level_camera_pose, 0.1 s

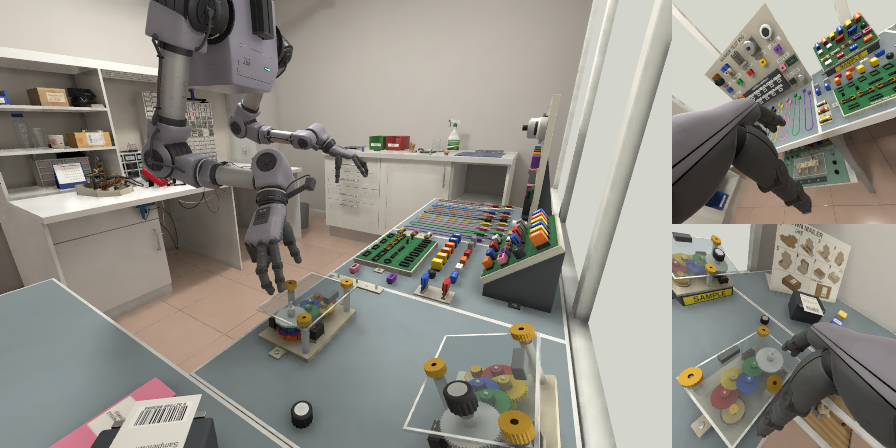R -101 280 547, 25 97 -2, -25 4 -97, 96, tips 15 -12 123, 26 104 125, 5 105 125, -11 40 66, -27 38 59. L 58 201 1205, 23 97 -5, -95 24 22, 96, tips 15 12 123, 26 -105 124, 5 -106 125, -16 -106 122, -40 -102 103. Base. Camera 391, 0 31 95, 100 1 0
R475570387525597498475504403096t500500500i500500500m500500500r500500500l500500500 L514550551523597495405524522096t500500500i500500500m500500500r500500500l500500500 B500500500

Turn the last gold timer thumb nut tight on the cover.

R475570387519598498475503403090t500506501i499493500m500489500r500500499
